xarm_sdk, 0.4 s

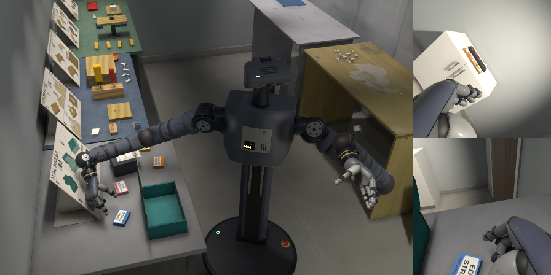R 396 -568 82, -2 66 -75, 100 3 0, 63, tips 15 -8 124, 15 97 126, 6 44 74, -10 40 66, -21 39 60. L 502 347 443, 93 -35 -9, -32 -92 22, 96, tips 15 12 123, 21 -106 124, 4 -106 125, -13 -107 122, -28 -104 102. Base. Camera 1509 114 1327, -79 -18 -59, -22 97 -1
right.set_servo_cartesian([396.1, -568.4, 82.1, 179.9, -41.4, 91.6])
right.set_gripper_position(557)
right.move_thumb(14.9, -7.7, 124.0)
right.move_index(15.3, 96.8, 126.4)
right.move_middle(6.2, 43.6, 74.2)
right.move_ring(-9.9, 39.8, 66.4)
right.move_little(-21.4, 38.5, 59.5)
left.set_servo_cartesian([501.6, 347.3, 442.6, 111.9, -76.5, 48.2])
left.set_gripper_position(850)
left.move_thumb(15.0, 12.0, 123.1)
left.move_index(21.1, -105.6, 124.2)
left.move_middle(4.0, -106.2, 125.3)
left.move_ring(-12.6, -106.9, 121.5)
left.move_little(-28.2, -104.4, 102.2)
base.move(0.0, 0.0, 0.0)

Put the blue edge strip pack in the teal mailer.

right.set_servo_cartesian([393.8, -539.7, 39.2, 180.5, -35.7, 91.4])
right.set_gripper_position(558)
right.move_index(15.3, 101.4, 124.5)
right.move_middle(6.2, 43.7, 74.3)
right.move_ring(-9.9, 39.9, 66.5)
right.move_little(-21.1, 38.5, 59.4)
left.set_servo_cartesian([501.6, 347.5, 442.6, 111.8, -76.5, 48.3])
